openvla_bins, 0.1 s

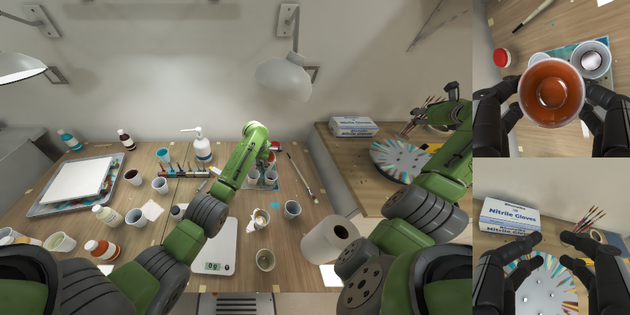R 699 -166 584, 36 -25 90, 88 -24 -42, 22, tips 18 -19 146, 18 19 146, -18 19 146, -18 -19 146. L 146 0 782, 32 34 89, -22 94 -28, 45, tips 18 31 146, 18 -30 146, -18 -28 146, -18 29 146. Base. Head 0 48. Camera 748, 0 -67 -75

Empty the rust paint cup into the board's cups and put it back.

128 128 128 128 128 128 43 128 128 128 128 128 128 128 128 128 128 128 128 129 130 130 139 123 133 61 128 128 128 128 128 128 128 128 128 128 128 128 128 128 128 128 128
